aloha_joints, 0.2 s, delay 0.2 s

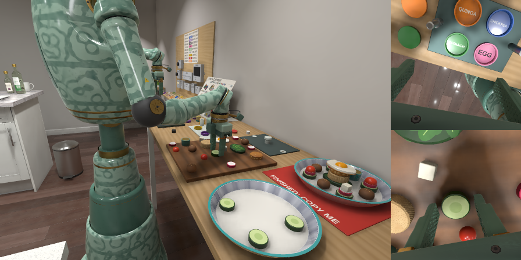R joints 7 21 -16 98 64 -120 58, 362 -267 38, -1 1 -100, 2 -100 -1, 49. L joints 31 76 -50 126 98 -98 76, 307 353 192, 0 0 -100, 0 -100 0, 110. Torso joints 526. Base. Camera -33 -863 357, 42 85 -32, 90 -44 2
[0.540, 1.330, -0.876, 2.196, 1.715, -1.706, 1.331, 1.00, 0.121, 0.372, -0.282, 1.708, 1.112, -2.096, 1.009, 0.45, 0.526, 0.000, 0.000, 0.000]

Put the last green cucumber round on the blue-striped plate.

[0.540, 1.330, -0.876, 2.196, 1.715, -1.706, 1.331, 1.00, 0.116, 0.374, -0.285, 1.691, 1.090, -2.050, 0.979, 0.32, 0.526, 0.000, 0.000, 0.000]
